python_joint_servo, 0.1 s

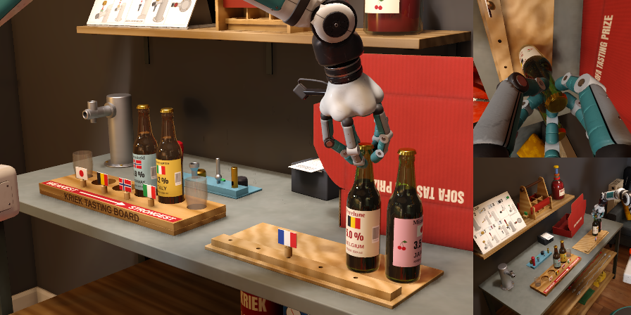R joints 47 41 76 15 46 7, 587 -492 221, 35 -10 -93, 42 -87 25, 24, tips 0 -20 147, 19 -6 147, 12 17 147, -11 16 147, -20 -7 147. Torso joints 712. Camera -522 -933 510, 82 52 -24, 53 -85 -2
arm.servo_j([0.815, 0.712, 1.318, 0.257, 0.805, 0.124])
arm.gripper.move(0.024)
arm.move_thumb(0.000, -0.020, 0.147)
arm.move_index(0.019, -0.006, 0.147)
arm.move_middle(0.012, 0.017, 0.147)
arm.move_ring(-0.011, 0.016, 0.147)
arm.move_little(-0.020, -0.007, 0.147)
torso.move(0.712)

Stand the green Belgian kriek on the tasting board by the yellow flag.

arm.servo_j([0.817, 0.711, 1.315, 0.257, 0.810, 0.123])
arm.gripper.move(0.008)
arm.move_thumb(0.000, -0.006, 0.140)
arm.move_index(-0.001, 0.000, 0.136)
arm.move_middle(0.000, 0.001, 0.136)
arm.move_ring(0.000, 0.000, 0.136)
arm.move_little(0.000, -0.001, 0.136)
